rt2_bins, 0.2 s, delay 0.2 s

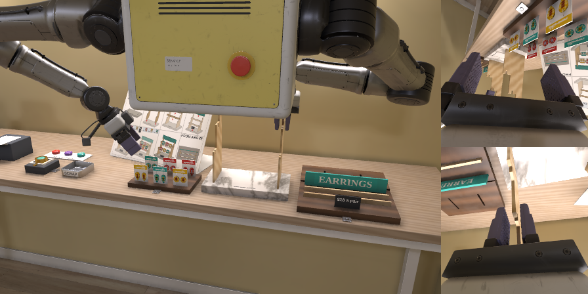R 402 -112 209, 18 0 -98, -1 100 0, 20. L 266 325 155, 26 -51 -82, 89 45 0, 94. Base. Camera -703 -172 508, 92 21 -32, 23 -97 0

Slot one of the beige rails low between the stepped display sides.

0 123 112 122 126 131 154 193 128 128 128 128 128 128 0 128 128 128
